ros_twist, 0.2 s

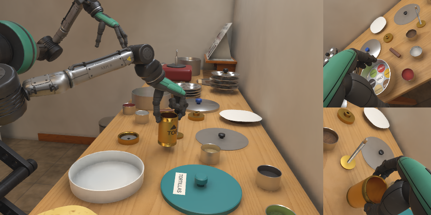R 648 79 116, 0 0 -100, 78 62 0, 53, tips 15 12 124, 24 80 126, 6 80 126, -10 40 60, -21 40 54. L 359 426 295, 0 0 -100, -100 0 0, 96, tips 15 12 123, 21 -106 124, 4 -106 125, -13 -107 122, -28 -104 102. Base. Camera 712 -647 384, -11 94 -31, 99 12 2

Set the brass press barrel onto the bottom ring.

right_twist: {linear: {x: -0.143, y: 0.052, z: 0.093}, angular: {x: 0.00, y: 0.00, z: 0.94}}
right_gripper: {position: 0.038}
right_thumb: {thumb_x: 0.000, thumb_y: 0.000, thumb_z: 0.000}
right_index: {index_x: 0.000, index_y: 0.000, index_z: 0.000}
right_middle: {middle_x: 0.000, middle_y: 0.000, middle_z: 0.000}
right_ring: {ring_x: 0.000, ring_y: 0.003, ring_z: -0.008}
right_little: {little_x: 0.000, little_y: 0.001, little_z: -0.005}
left_twist: {linear: {x: 0.000, y: 0.000, z: 0.000}, angular: {x: 0.00, y: 0.00, z: 0.00}}
left_gripper: {position: 0.096}
left_thumb: {thumb_x: 0.000, thumb_y: 0.000, thumb_z: 0.000}
left_index: {index_x: 0.000, index_y: 0.000, index_z: 0.000}
left_middle: {middle_x: 0.000, middle_y: 0.000, middle_z: 0.000}
left_ring: {ring_x: 0.000, ring_y: 0.000, ring_z: 0.000}
left_little: {little_x: 0.000, little_y: 0.000, little_z: 0.000}
cmd_vel: {linear: {x: 0.000, y: 0.000}, angular: {z: 0.00}}
